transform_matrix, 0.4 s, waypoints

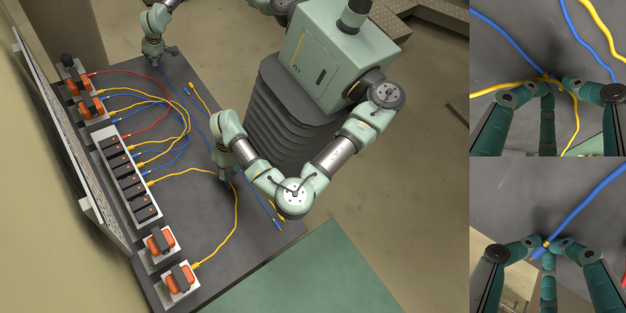R 399 -530 18, -3 -24 -97, 98 18 -7, 8, tips 0 -18 150, 7 5 147, -7 6 147. L 417 80 48, 0 24 -97, -95 29 7, 14, tips 0 28 146, 7 -4 147, -8 -5 147. Base. Camera 732 379 962, -36 -33 -87, -83 53 15
right matrix: -0.192 0.981 -0.026 0.399 0.955 0.181 -0.235 -0.530 -0.226 -0.070 -0.972 0.018; gripper: 0.008; thumb: 0.000 -0.018 0.150; index: 0.007 0.005 0.147; middle: -0.007 0.006 0.147
left matrix: -0.297 -0.955 0.004 0.417 -0.928 0.290 0.236 0.080 -0.227 0.066 -0.972 0.048; gripper: 0.014; thumb: 0.000 0.028 0.146; index: 0.007 -0.004 0.147; middle: -0.008 -0.005 0.147
base: 0.000 0.000 0.000

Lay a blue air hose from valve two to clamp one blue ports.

right matrix: -0.192 0.981 -0.027 0.398 0.955 0.181 -0.234 -0.558 -0.225 -0.071 -0.972 0.018; gripper: 0.000; thumb: 0.000 -0.005 0.144; index: 0.004 -0.002 0.144; middle: -0.004 -0.002 0.144
left matrix: -0.278 -0.961 -0.002 0.410 -0.933 0.269 0.237 0.053 -0.227 0.068 -0.971 0.048; index: 0.007 -0.004 0.146; middle: -0.007 -0.004 0.147
